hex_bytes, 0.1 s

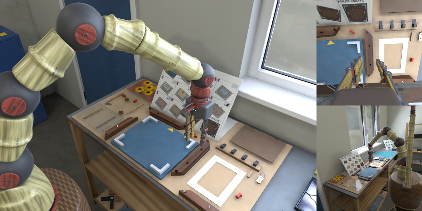R 137 681 730, 0 100 0, 73 0 -68, 46. Camera 1597, -1 58 81, 100 2 0

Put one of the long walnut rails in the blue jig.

800801863800800800A75
